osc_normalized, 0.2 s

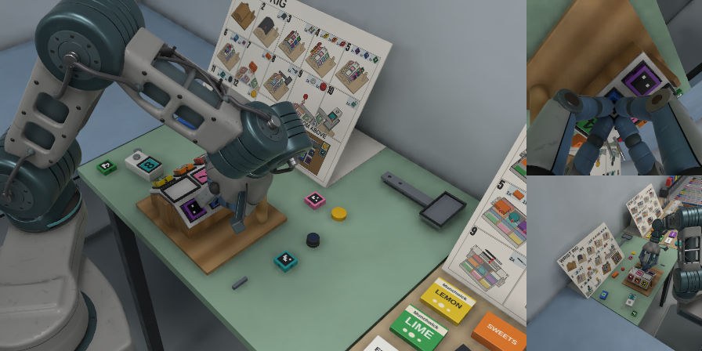R 418 36 83, 0 58 -82, 0 82 58, 11, tips 0 -15 156, 15 0 156, 0 15 156, -15 0 156. Base. Camera 16 -527 747, 49 55 -67, 74 -67 -1

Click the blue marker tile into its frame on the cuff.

[-0.002, 0.025, -0.034, 0.000, 0.000, 0.000, 1.00, 0.000, 0.000, 0.000, 0.000, 0.000, 0.000, 0.000, 0.000, 0.000, 0.000, 0.000, 0.000, 0.000, 0.000, 0.000]
